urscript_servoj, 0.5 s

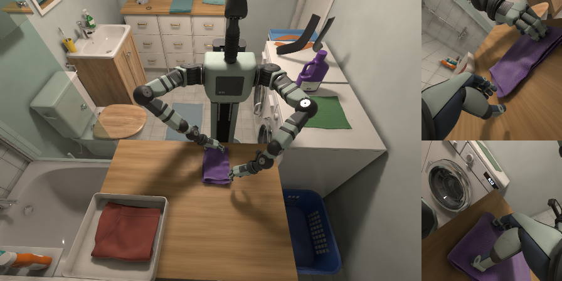R joints 108 41 36 125 6 -2 -109, 344 -73 851, 0 11 -99, 2 99 11, 81, tips 14 -6 103, 18 86 105, 3 90 105, -10 90 102. L joints 99 27 59 82 23 -29 -107, 527 41 890, 1 -9 -100, -5 99 -9, 31, tips 13 -17 104, 18 -61 106, 3 -61 105, -10 -61 103. Torso joints 740. Base. Camera 974 -80 1821, -58 -1 -81, -2 100 0
servoj([1.8882, 0.7136, 0.6218, 2.1871, 0.0961, -0.0426, -1.8952]) # right
rq_move(0) # right
set_thumb([0.014, -0.006, 0.103]) # right
set_index([0.018, 0.086, 0.105]) # right
set_middle([0.003, 0.090, 0.105]) # right
set_ring([-0.010, 0.090, 0.102]) # right
servoj([1.7245, 0.4743, 1.0346, 1.4364, 0.4068, -0.5105, -1.8672]) # left
rq_move(157) # left
set_thumb([0.013, -0.017, 0.104]) # left
set_index([0.018, -0.061, 0.106]) # left
set_middle([0.003, -0.061, 0.105]) # left
set_ring([-0.010, -0.061, 0.103]) # left
set_torso([0.740])
set_base([0.000, 0.000, 0.0000])

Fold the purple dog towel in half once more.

servoj([1.8502, 0.7973, 0.6137, 2.1750, 0.0191, -0.1142, -1.9780]) # right
set_index([0.018, 0.090, 0.104]) # right
set_middle([0.004, 0.090, 0.105]) # right
servoj([1.7557, 0.3434, 0.9901, 1.4738, 0.4807, -0.4346, -1.8369]) # left
set_thumb([0.013, -0.017, 0.105]) # left
set_index([0.018, -0.062, 0.106]) # left
set_base([0.000, 0.000, -0.0001])
